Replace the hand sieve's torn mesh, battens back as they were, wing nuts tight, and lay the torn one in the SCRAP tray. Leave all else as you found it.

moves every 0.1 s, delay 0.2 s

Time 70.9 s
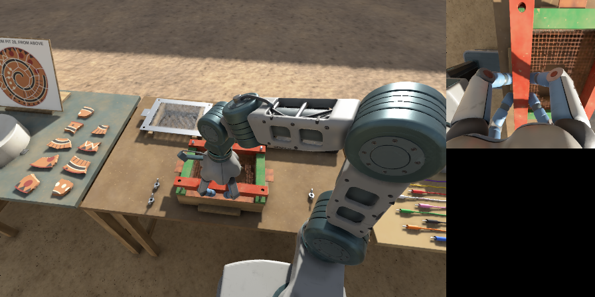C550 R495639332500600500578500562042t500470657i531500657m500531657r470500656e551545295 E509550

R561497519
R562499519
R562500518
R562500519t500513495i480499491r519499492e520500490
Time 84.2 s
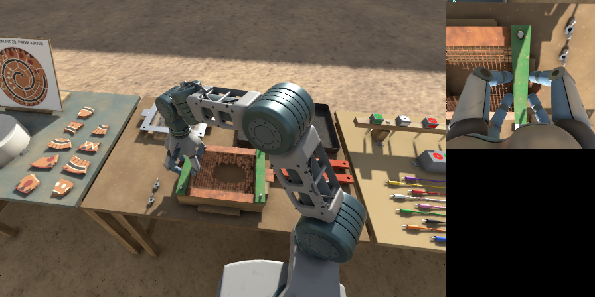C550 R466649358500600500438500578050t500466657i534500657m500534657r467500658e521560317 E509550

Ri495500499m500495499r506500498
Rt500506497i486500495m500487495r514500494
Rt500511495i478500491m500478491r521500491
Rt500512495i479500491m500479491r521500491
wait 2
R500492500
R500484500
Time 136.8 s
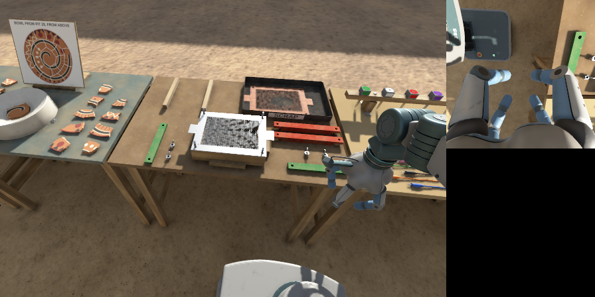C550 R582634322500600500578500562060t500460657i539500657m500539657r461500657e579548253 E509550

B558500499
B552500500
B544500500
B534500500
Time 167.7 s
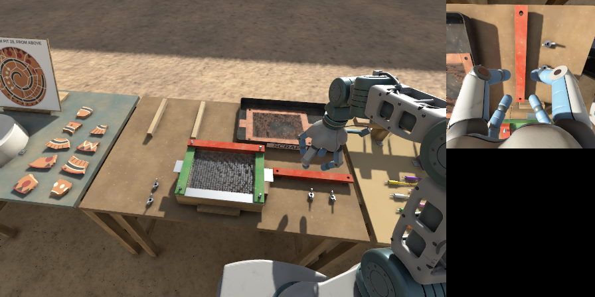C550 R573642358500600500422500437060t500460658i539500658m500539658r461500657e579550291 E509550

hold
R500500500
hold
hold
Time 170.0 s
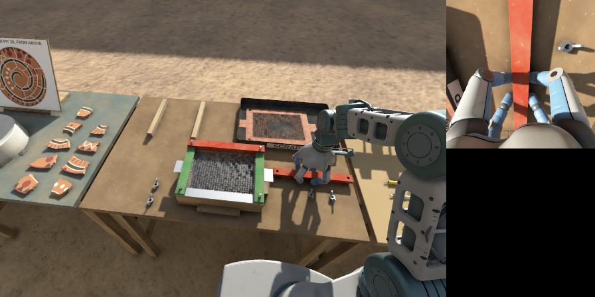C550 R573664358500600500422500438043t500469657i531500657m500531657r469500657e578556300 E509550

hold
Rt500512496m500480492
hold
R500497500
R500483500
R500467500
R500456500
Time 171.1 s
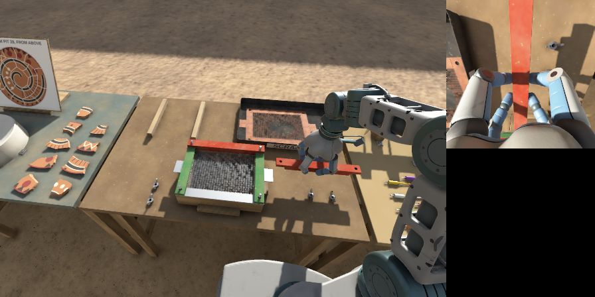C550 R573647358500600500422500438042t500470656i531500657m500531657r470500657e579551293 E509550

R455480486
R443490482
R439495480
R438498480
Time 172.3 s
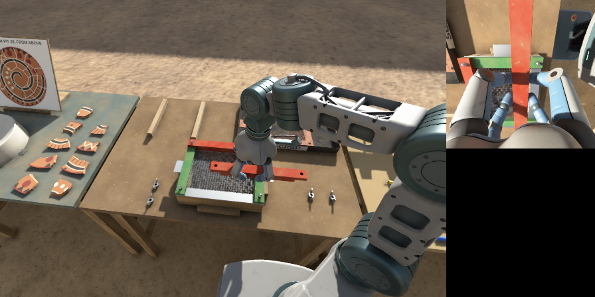C550 R517631339501600500422501438042t500470656i531500657m500531657r470500657e564546289 E509550

R500500500
hold
hold
hold
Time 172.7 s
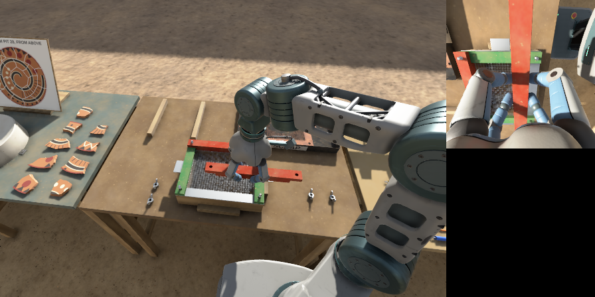C550 R514631339500600500422500437042t500470656i531500657m500531657r470500657e564546289 E509550

hold
R483505495e490505504
R465510490
R452514486
R450516486
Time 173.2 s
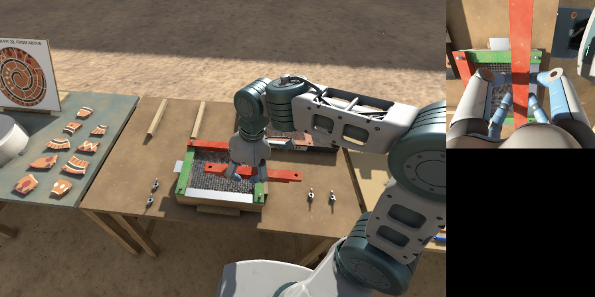C550 R512632338500600500422500437042t500470656i531500657m500531657r470500657e562547290 E509550

R461518488499500500500
R474518492
R488515497
R497511499
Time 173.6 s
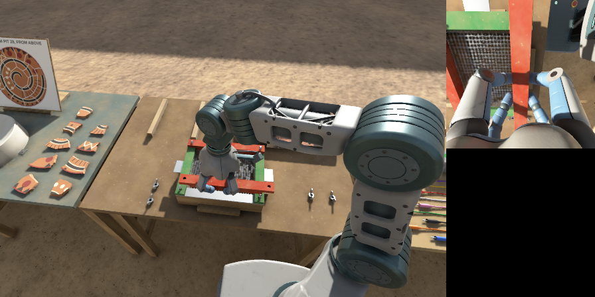C550 R493638332501600500422500437042t500470656i531500657m500531657r470500657e550550296 E509550

R501508500
R501506500
R501504500
hold
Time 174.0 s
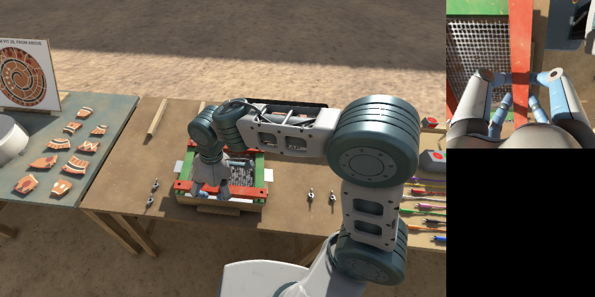C550 R490644332500600500422500437042t500470656i531500657m500531657r470500657e547551297 E509550

hold
hold
R500506500
R500511500t500509497i485500494m501485494r515500494
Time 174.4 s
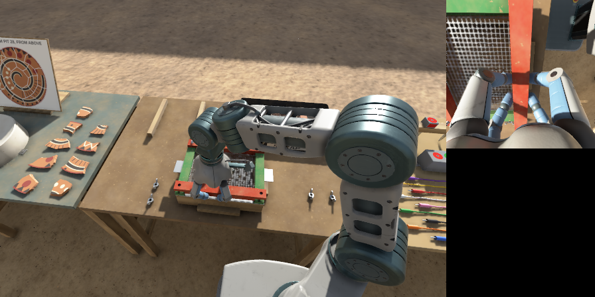C550 R490645332500600500422500437042t500470656i531500657m500531657r470500657e547551297 E509550

R500510500t500503499i495500498m500495498r505500498
Rt500499500i501500500m500501500r499500500
Rt500497500i503500500m500503500r497500500
Rt500495500i505500500m500505500r495500500
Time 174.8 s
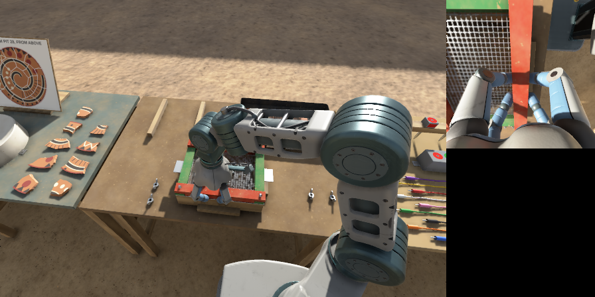C550 R490648332500600499422500437044t500469657i532500657m500532657r469500657e545552298 E509550

Rt500492500i508500500m500508500r492500500
R500500500t500492500i508500500m500508500r492500500
Rt500496500i504500500m500504500r495500500
hold
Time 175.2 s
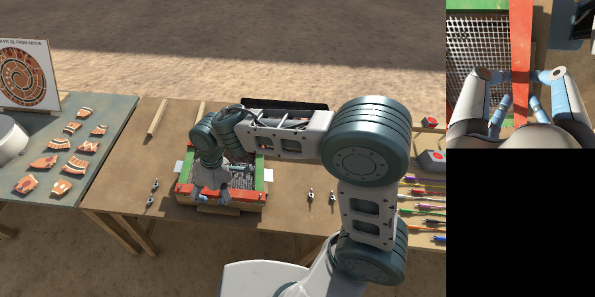C550 R490648332500600500422500437060t500461657i539500657m500539657r461500657e545552298 E509550

hold
hold
R500501500
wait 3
R500482500500501500500
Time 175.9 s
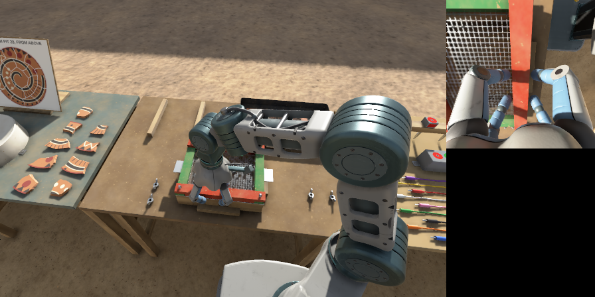C550 R490649332500600500422500437062t500460657i541500657m500541657r459500657e545552298 E509550

R496465500500504500500t500505500i495500500m500495500r505500500
R482461500500515500500t500511500i489500500m500489500r511500500
R466469501500528500500t500507501i493500501m500493501r508500501
R454482502500537500500t500503500i494500499m500495499r506500499
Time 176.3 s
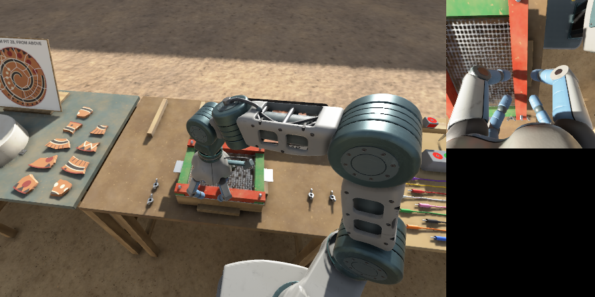C550 R488639332500600500419500441058t500462657i539500657m500539657r461500657e547551297 E509550

R450494502500541500500t500503500i496500500m500497500r503500500e460514515
R449500501500542500500t500504499i493500498m500494498r506500498e458517514
R450501501500542500500t500509497i487500495m500487495r513500495
R450500501500542500500t500501500i498500500m500499500r502500500
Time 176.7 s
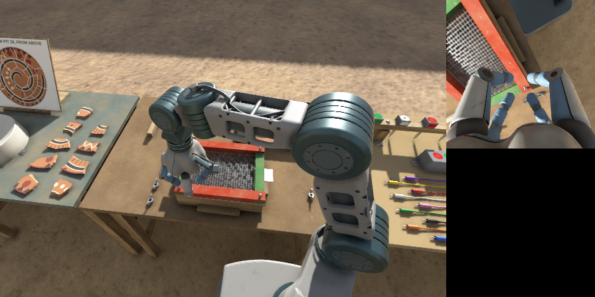C550 R470633332500600500400500492043t500469657i531500657m500531657r469500657e536553301 E509550

R449501501500542501500t500505499i493500498m500493498r507500498
R450505501500541501500t500498501i502500502m500503502r497500502
R453513501500539501500t500497501i505500502m500504502r495500502
R466530501501529500500
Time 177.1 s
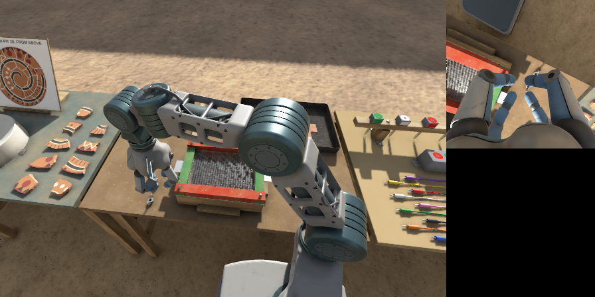C550 R448633333500600500414500551031t500474656i523500655m500524655r476500655e517560307 E509550

R481545501501517500500m500504502
R493545500r498500501
R499535501e497515502
R502520500500500501500e502509501
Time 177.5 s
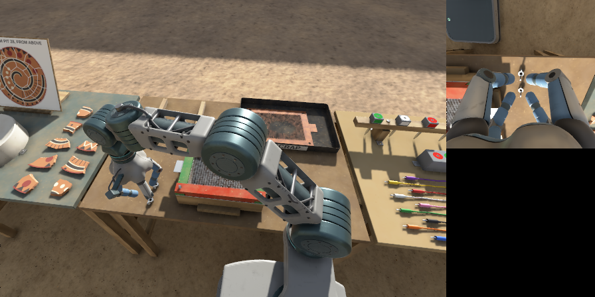C550 R435647333501600500438501578039t500471657i528500657m500529657r471500657e503567310 E509550

R502507500
R501501500500500501500
R500500500
hold
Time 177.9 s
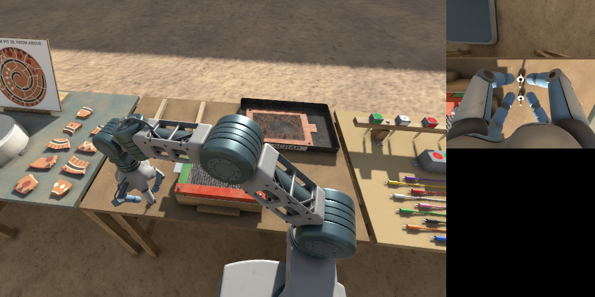C550 R435654333500600500438500578040t500471657i529500657m500530658r470500657e501571310 E509550

hold
R500510501500503500500t500504500i496500500m500495500r505500500
R501520501500507500500
R501521501500506500500t500504500i496500500m500495500r505500500
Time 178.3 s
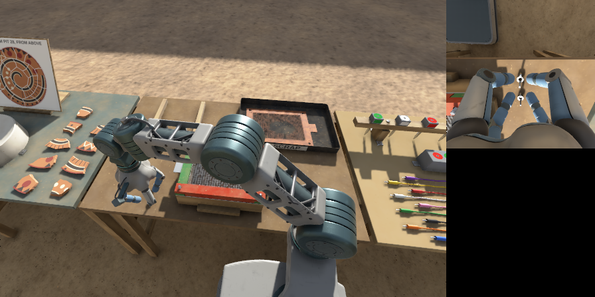C550 R435654333500600500438500579040t500471657i529500657m500529658r470500657e502571310 E509550

R501516500500503500500t500504500i496500500m500495500r505500500
R501513500t500504500i496500500m500496500r504500500
R500511500t500500501i499500500m500498499r502500499
R500506500t500503499i494500498m500493498r506500498
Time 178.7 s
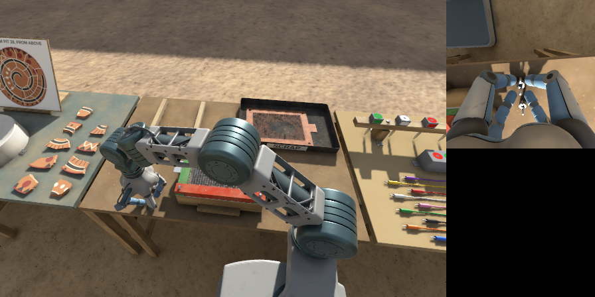C550 R436663333500600500444500583028t500476657i524500657m500523658r477500658e500574311 E509550

Rt500499500i501500500m500499500r501500500
Rt500503499i496500499m500496499r504500499
Rt500505498i494500497m500494497r506500497
R500501500t500507497i490500495m500490495r510500495
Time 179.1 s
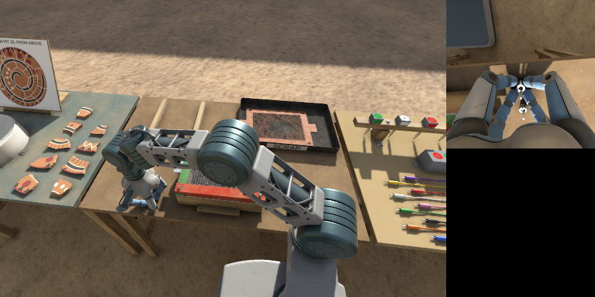C550 R436665333500600500444500583022t500478657i521500656m500519657r480500657e500575311 E509550

Rt500506498i491500496r509500496
hold
hold
R500484500
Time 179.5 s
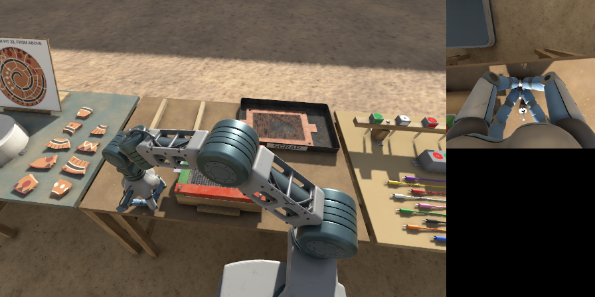C550 R436665333500600500444500583014t500482656i517500655m500515655r484500655e500575311 E509550

R500468500
R500458500
R500456500
R501455501
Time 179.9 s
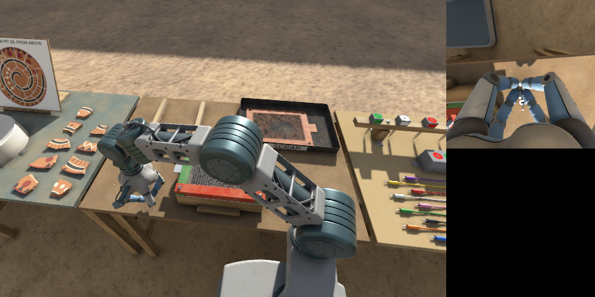C550 R436654333500600500444500583014t500482656i517500655m500515655r484500655e502570310 E509550

R506456501
R520463504
R536473506e532486497
R548484508m500494498e541488496
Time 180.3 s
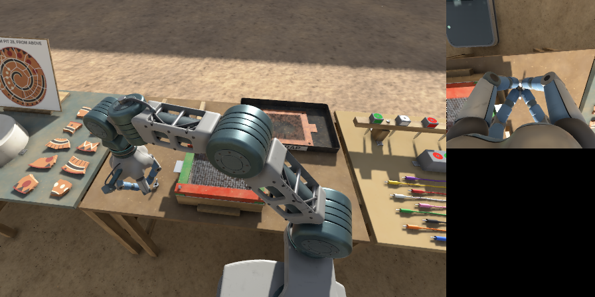C550 R438638333499600500444500583014t500482656i517500655m500515655r484500655e505565309 E509550

R552493509t500504498
R544498508
R532500506
R518500503m500494497
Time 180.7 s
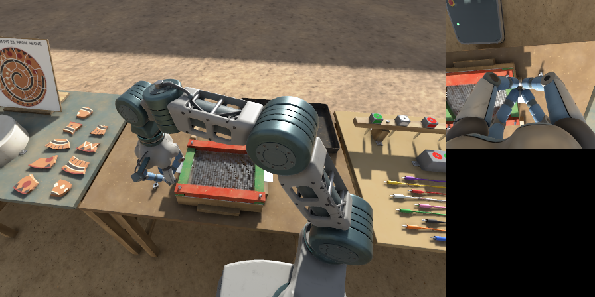C550 R459632337499600500444500583014t500482656i517500655m500515655r484500655e524558307 E509550

R508500501
hold
R500500500
hold
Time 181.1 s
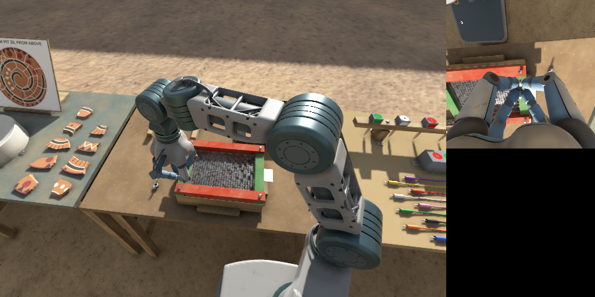C550 R464632338500600500444500583014t500482656i517500655m500515655r484500655e528557306 E509550

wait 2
R498511495
R497520490
R498520490
R499513494
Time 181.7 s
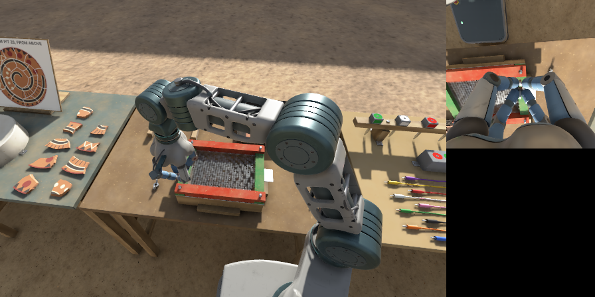C550 R464634338500600500444500583014t500482656i517500655m500515655r484500655e528557306 E509550

R500509498
R500506499
R500505500
R500505500
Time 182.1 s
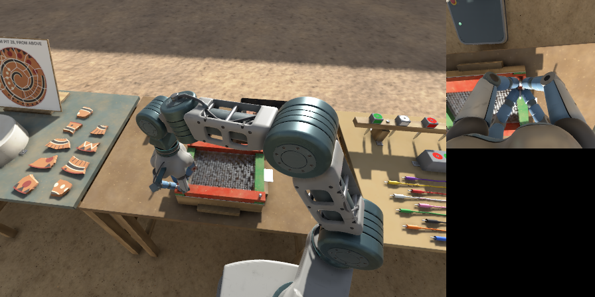C550 R463640335500600500444500583014t500482656i517500655m500515655r484500655e527558305 E509550

hold
hold
hold
Rt500502499i495500498m500495498r505500498
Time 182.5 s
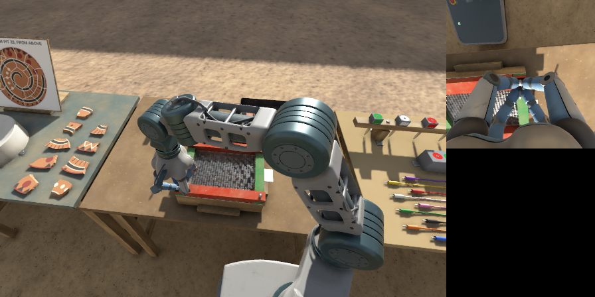C550 R463642335500600500444500583014t500482655i517500655m500515655r484500655e527559305 E509550

Rt500501499i498500499m500498499r502500499
Rt500499500i501500500m500501500r499500500
Rt500497500i503500500m500503500r497500500
Rt500495500i505500500m500505500r495500500
Rt500482501i519500501m500521501r480500501
Rt500482502i519500502m500521502r480500502
hold
Rt500494501r492500501
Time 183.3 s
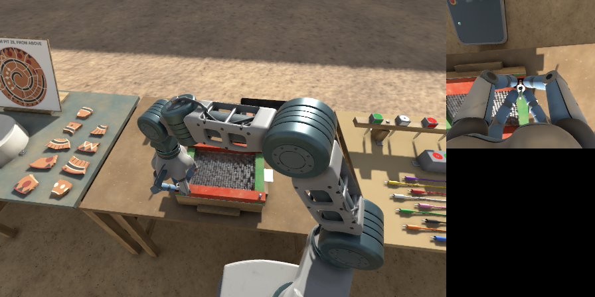C550 R463642335500600500444500583029t500475656i524500656m500522656r477500656e527559305 E509550

hold
R501500499i502500500
R503497496
R507495492
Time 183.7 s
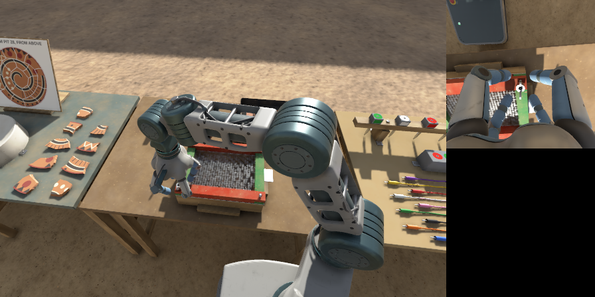C550 R463642334500600500444500583059t500461658i538500657m500539658r461500657e527559305 E509550

R519496490500498500500
R530498490500497500500
R529499487500496500500
R521500482500496499500
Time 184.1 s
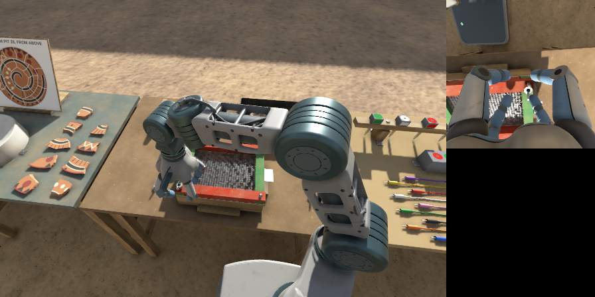C550 R469641331500600500442500582060t500461658i539500657m500540658r461500657e531557303 E509550

R505501479500496499500m500496499
R491500480500496500500
R479500487499496500500m500495499
R472500497499496500500m500495499
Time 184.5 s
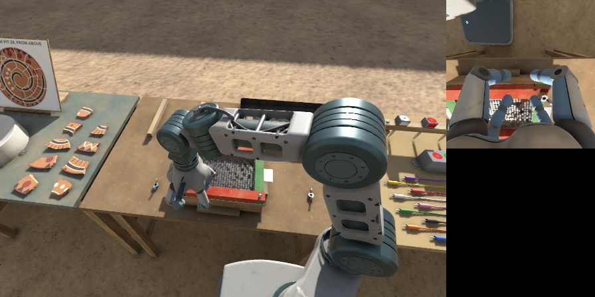C550 R475641324500600501438499578063t500461658i539500657m500542658r461500657e538553298 E509550

R473501510500496500500m500498499
R480501519500496500500m500502500
R496501524500496500500m500505501
R510500523500496500500m500506501
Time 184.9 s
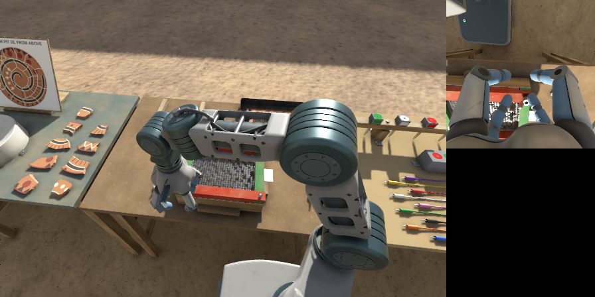C550 R465641324500600500434500575054t500461658i539500657m500533656r461500657e531555300 E509550

R523500515500496500500m500507502
R529500506500496500500m500506502
R529501494500496500500m500503501
R522500484500497500500
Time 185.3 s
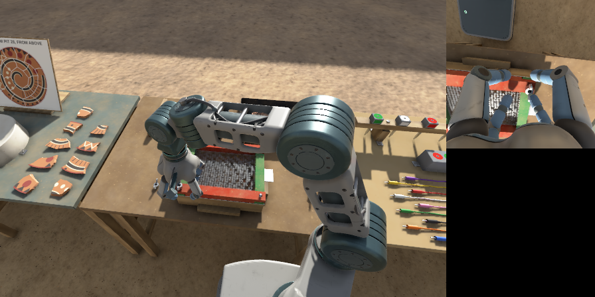C550 R470641332500600500429500570061t500461658i539500657m500541657r461500657e531556303 E509550

R507500479500497500500m500497499
R493500479500496500500m500495499e499502492
R480500486500496500500m500494499
R473500494500495500500m500493499
